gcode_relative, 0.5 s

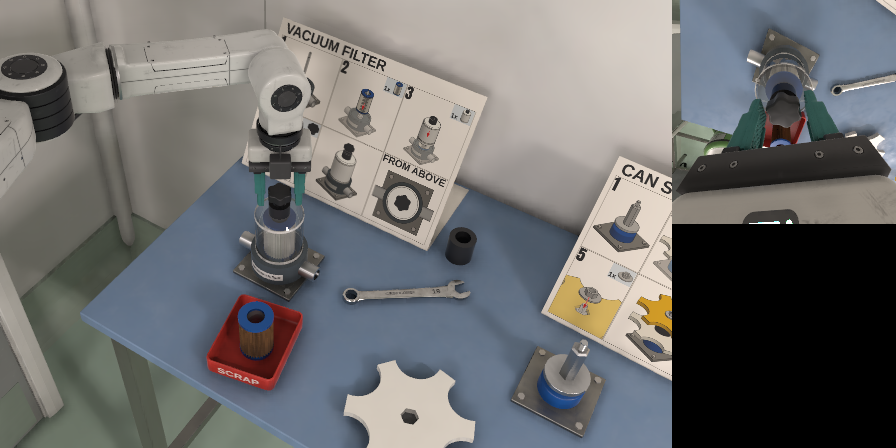R 905 -98 183, 0 0 -100, 57 -82 0, 50. Camera 185 -575 1065, 60 31 -74, 51 -86 6

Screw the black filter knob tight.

G91 G1 X-0.1 Y0.3 Z15.8 A0.0 B0.0 C0.0 S69.9
